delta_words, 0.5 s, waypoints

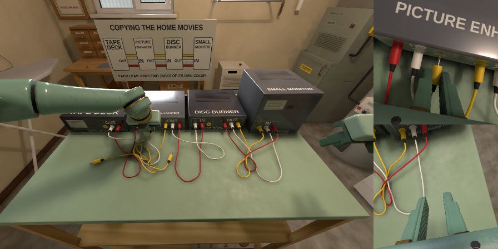R 378 280 249, 1 89 45, 100 -1 0, 22. L -152 407 436, -2 90 43, 100 1 2, 11. Base. Head 0 41. Camera 454, 0 66 75, 100 0 0

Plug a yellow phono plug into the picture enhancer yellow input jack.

R right 0 L away 12 tipaway 0 close 11 B500500500
